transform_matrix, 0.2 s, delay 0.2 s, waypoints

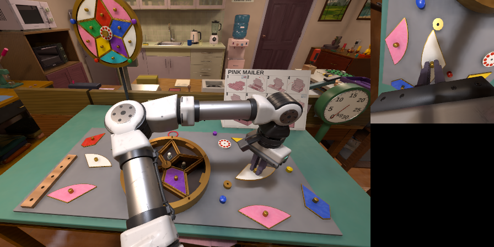R 593 -202 938, 1 0 -100, 80 59 0, 11. Base. Head 4 35. Camera 258 6 1342, 82 6 -57, 7 -100 0
matrix: -0.594 0.805 0.005 0.593 0.805 0.594 -0.001 -0.202 -0.004 0.003 -1.000 0.938; gripper: 0.011
base: 0.000 0.000 0.000
head: 0.069 0.610

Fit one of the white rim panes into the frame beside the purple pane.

matrix: -0.798 0.602 0.001 0.590 0.602 0.798 0.000 -0.146 -0.001 0.001 -1.000 0.961; gripper: 0.000
base: -0.001 0.000 0.000
